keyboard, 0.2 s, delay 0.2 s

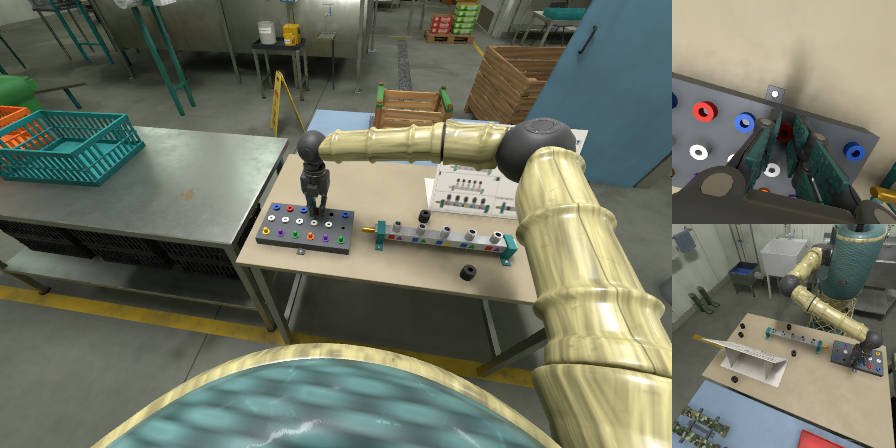R -62 599 610, 0 100 0, 99 0 -16, 18. Base. Camera 618, 0 74 67, 100 0 0

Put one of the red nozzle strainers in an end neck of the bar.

> r15 s1 x8
